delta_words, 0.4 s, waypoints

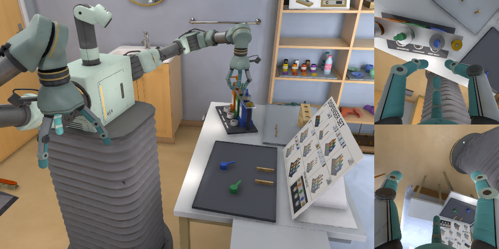R -278 362 601, 0 100 0, 38 0 93, 142, tips 0 -82 147, 71 41 147, -71 41 147. L 228 517 1340, 0 100 1, 73 1 -69, 39, tips 0 28 147, 24 -14 146, -24 -14 146. Base. Camera 1537, -1 47 88, 100 2 0

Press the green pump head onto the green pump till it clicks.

R right 0t500500500 L left 27 down 52 near 154 cw 29 open 1i500500500m500500500 B500500500
